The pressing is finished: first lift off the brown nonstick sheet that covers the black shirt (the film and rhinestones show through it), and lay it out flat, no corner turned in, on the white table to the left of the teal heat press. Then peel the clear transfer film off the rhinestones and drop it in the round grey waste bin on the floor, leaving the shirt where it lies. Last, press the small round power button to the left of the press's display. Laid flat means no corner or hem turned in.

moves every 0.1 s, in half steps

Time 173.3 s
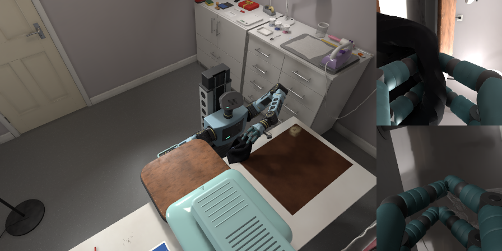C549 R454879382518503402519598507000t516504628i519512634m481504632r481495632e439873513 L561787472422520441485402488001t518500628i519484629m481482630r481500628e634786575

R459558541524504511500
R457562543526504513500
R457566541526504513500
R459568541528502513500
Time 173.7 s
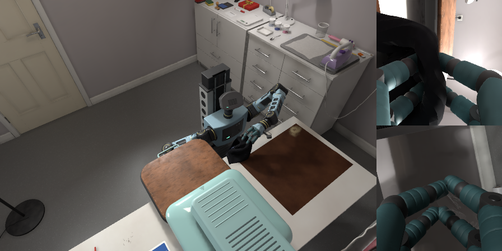C549 R446890389515518403513597520000t516504628i519512634m481504632r481495632e435865518 L561787472422519441485402488001t518500628i519484629m481482630r481500628e634786575

R461570539528502513500
R463572537530504513500
R463574533530504513500
R465574531530504513500
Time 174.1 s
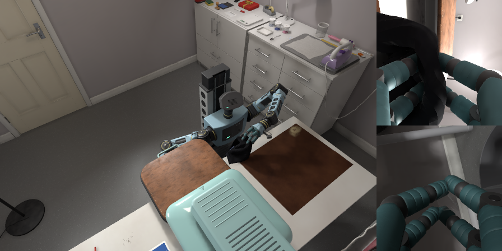C549 R440903396512535407506593536000t516504628i519512634m481504632r481495632e433856518 L561787472422520441485402488001t518500628i519484629m481482630r481500628e634786575

R467574529530504513500
R471566527528502513500
R477556521524502511500
R486536516
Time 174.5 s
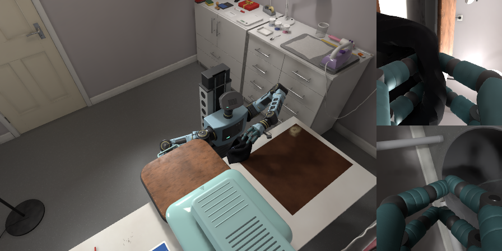C549 R435914400508548413501587549000t516503628i519512634m481504632r481495632e433849514 L561787472422520441485402488001t518500628i519484629m481482630r481500628e634786575

R492516508
hold
hold
hold
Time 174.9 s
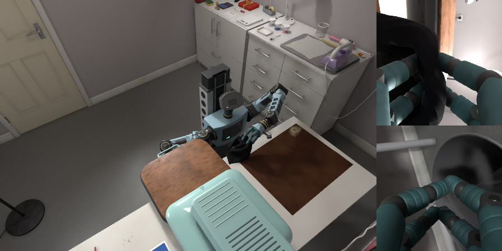C549 R434917401506553415499585553000t516503628i519512634m481504632r481495632e433848513 L561787472422520441485402488001t518500628i519484629m481482630r481500628e634786575

hold
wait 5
R492494500504492512500
R484492498507486522500
R480494496511480530500
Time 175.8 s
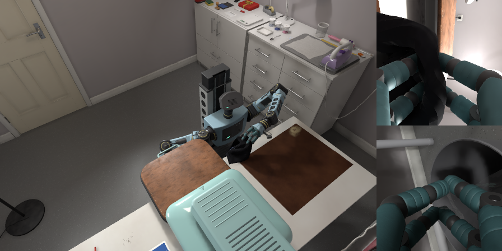C549 R432917401507555417490583555000t516504628i519512634m481504632r481495632e433847512 L561787472422520441485402488001t518500628i519484629m481482630r481500628e634786575

R482498494513478532500
R492506492515478532500
R502514490519480530500e513470456
R512522490521482529500
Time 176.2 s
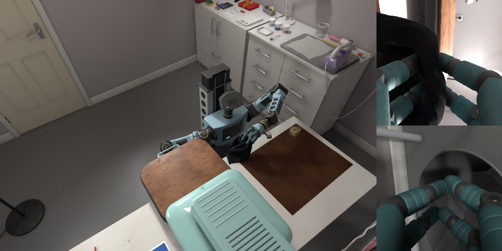C549 R431918400506563422471576559000t517504628i519512634m481504632r481495632e434843507 L561787472422520441485402488001t518500628i519484629m481482630r481500628e634786575

R520528488521484527500
R526532489521488523500
R530534487520494516500
R530534487518498510500
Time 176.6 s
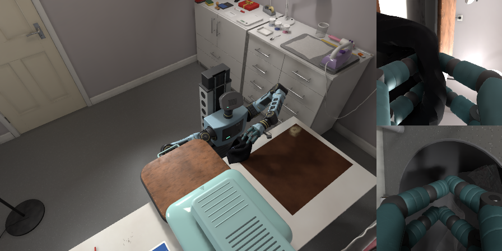C549 R435924397502573432456562565000t517504628i519512634m481504632r481495632e438838497 L561787472422520441485402488001t518500628i519484629m481482630r481500628e634786575

R532532487518500508500
R532528487516502504500
R530524487514502500500t501515490i500460474r500534475
R522516491t501505495i500469481m500476483r500523484
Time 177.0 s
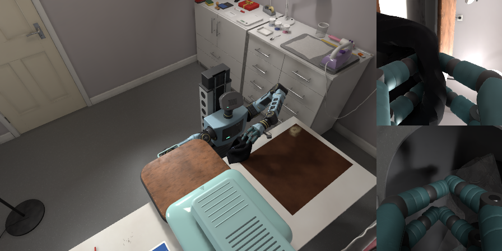C549 R441930395500579439455554571000t516503628i519512634m481504632r481494632e441841491 L561787472422520441485402488001t518500628i519484629m481482630r481500628e634786575

Rt501486502i500493493m500501495r500499495
Rt501477504i500512497m500520499r500482499
Rt501472504i500516498m500522500r500481500
Rt502479502i500518499
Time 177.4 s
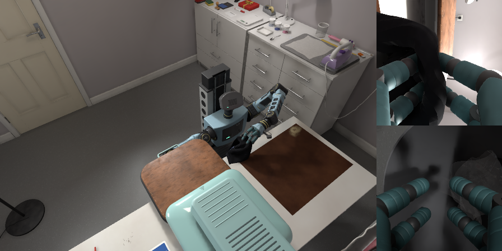C549 R441930395500580440456554572026t517479631i519521631m481520631r481480631e441842490 L561787472422520441485402488001t518500628i519484629m481482630r481500628e634786575

Rt501490500i500509500
Rt501498500i500503500r500496500
Rt500501500
hold
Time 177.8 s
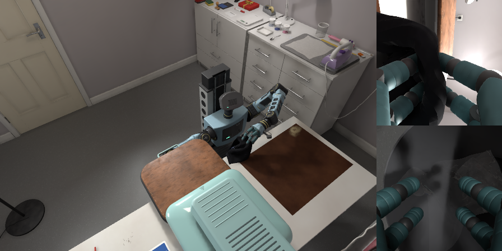C549 R441930395500580440456554572037t519473631i519527631m481526631r481474631e441842490 L561787472422520441485402488001t518500628i519484629m481482630r481500628e634786575

hold
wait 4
R500472508494502496500
R498444514486502492500
R491414524476504487500
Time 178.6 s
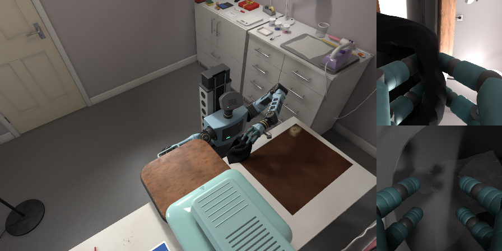C549 R441925396502577436458558569037t519474631i519526631m481526631r481474631e440839492 L561787472422520441485402488001t518500628i519484629m481482630r481500628e634786575

R483396530470506485500
R459394531466508483500
R433404530464508481500
R407426526464510481500
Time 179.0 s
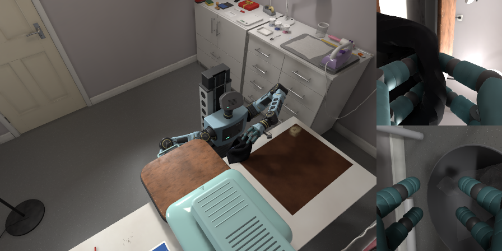C549 R433907400505563423467574558036t519474631i519526631m481526631r481474631e435833506 L561787472422519441485402488001t518500628i519484629m481482630r481500628e634786575

R393450526466510481500
R383468521470510481500
R380474519470512483500
R378472519472512483500
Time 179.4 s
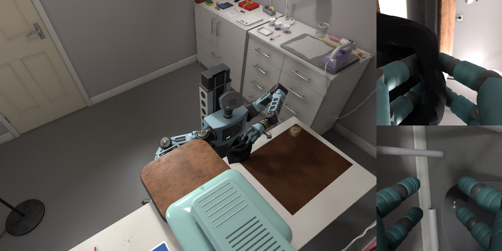C549 R412901403505548413479586546036t519474631i519526631m481526631r481474631e432853521 L561787472422520441485402488001t518500628i519484629m481482630r481500628e634786575

R377466523472514485500
R381456527470518485500
R385446531470520485500
R395440534472522485500
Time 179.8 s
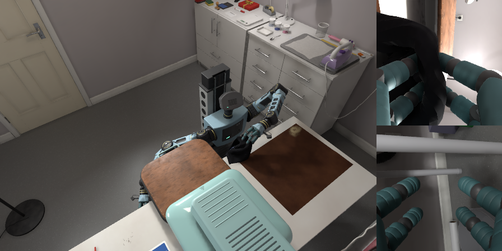C549 R392894407500534406491594533036t519474631i519526631m481526631r481474631e435865522 L561787472422520441485402488001t518500628i519484629m481482630r481500628e634786575

R409436534474522485500
R425440530478520487500
R441450525482518492500
R464466515
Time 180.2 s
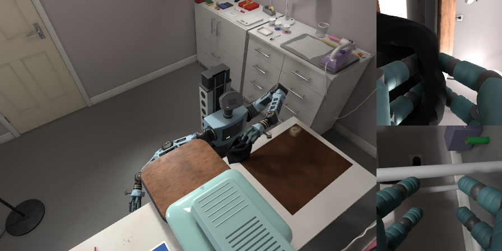C549 R380884412492523403501597523036t519474631i519526631m481526631r481474631e435867522 L561787472422520441485402488001t518500628i519484629m481482630r481500628e634786575

R482480508494506498500
R494492504
hold
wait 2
R500496500
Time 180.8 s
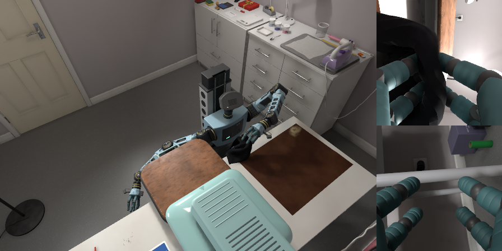C549 R378883413491521403502598521036t519474631i519526631m481526631r481474631e435867522 L561787472422520441485402488001t518500628i519484629m481482630r481500628e634786575

R500492500 L502494502
R502484502e500488500 L502486502e500488500
R502476502e500480502 L500478502e500478498
R502468502e500470500 L500468502e500468498
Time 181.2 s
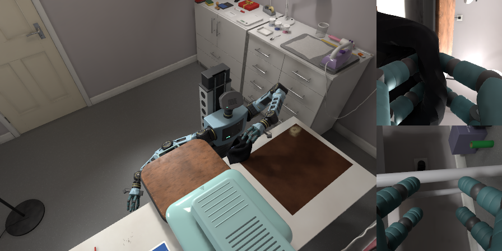C549 R378881413491521403502598521036t519474631i519526631m481526631r481474631e435865522 L561785472422520441484402488001t518500628i519484629m481482630r481500628e634784575

R500462502e500462498 L500462502e500462498
R500454502e500456498 L502454502e500454500
R500446502e500450500 L502446502e498448500
R502438500e500444502 L502438502e496444500
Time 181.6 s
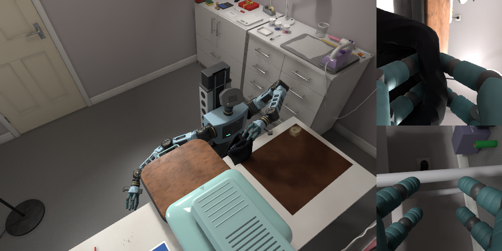C549 R378874413491521403502598521036t519474631i519526631m481526631r481474631e435858522 L561778472422520441484402488001t518500628i519484629m481482630r481500628e634777575

R502434500e498442502 L500434502e494442500
R502436500e498442502 L500436502e496444500
R500442502e500446500 L500442502e498446500
R500446502e500448500 L502446502e500448500
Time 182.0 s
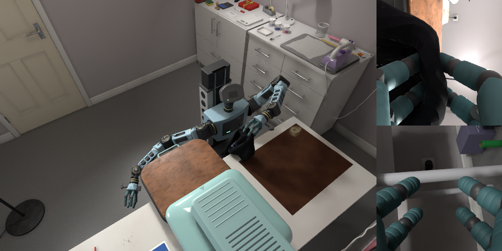C549 R378864412491521403502598521036t519474631i519526631m481526631r481474631e435848523 L561768472422520441484402488001t518500628i519484629m481482630r481500628e634768575

R500446502e500450498 L502448502e500448500
R500446502e500450500 L502446502e500448500
R502446500e500450498 L500448502e500448500
R502446502e500448500 L500446502e500448500
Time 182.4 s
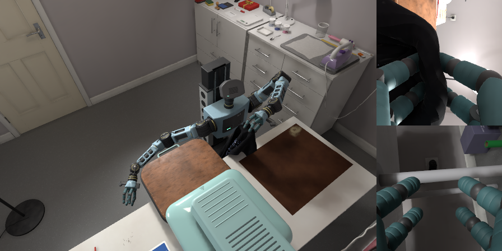C549 R378855413490521403502598521036t519474631i519526631m481526631r481474631e435839523 L561759472422520441484402488001t518500628i519484629m481482630r481500628e634759575

R502446502e500450500 L500448502e500448500
R500444502e500448500 L502446502e500448500
R500446502e500448498 L502446504e500448500
R500446500e500448498 L502446504e500448500
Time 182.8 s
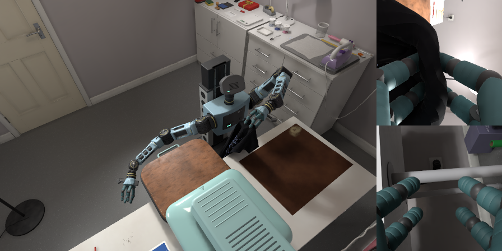C549 R378846413491521403502598521036t519474631i519526631m481526631r481474631e435830523 L561750472422520441484402488001t518500628i519484629m481482630r481500628e634750575

R500448502e500450498 L500448504e500448500
R500448502e500450498 L500448502e498448500
R502448502e500450500 L500448502e498448500
R502446502e500450500 L502448502e500448500
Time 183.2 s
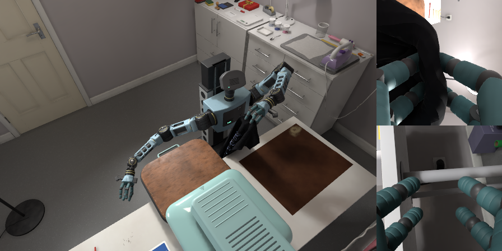C549 R378837413491521403502598521036t519474631i519526631m481526631r481474631e435822523 L561742472422520441484402488001t518500628i519484629m481482630r481500628e633742575

R502446502e500450500 L502448502e500448500
R500446502e500450498 L502448502e500448500
R500446502e500450498 L500448502e500448500
R500446500e500450498 L500448502e500448500
